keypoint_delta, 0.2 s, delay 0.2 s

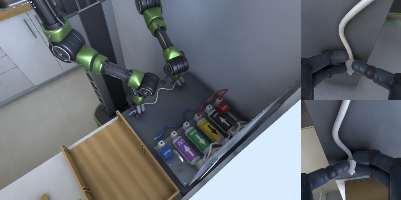R -115 805 466, -18 95 -26, 63 -9 -77, 5, tips 0 -10 126, 12 11 130, -12 12 131. L 114 805 650, 29 95 12, -63 9 77, 5, tips 0 10 126, 12 -11 130, -12 -13 131. Base. Camera 808, -3 83 55, 100 4 0

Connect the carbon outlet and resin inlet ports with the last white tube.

R491484498520504500513503507t500511494i500490495m500488493 L505485509493504479490503488t500490494i500511494m500512493 B500500500
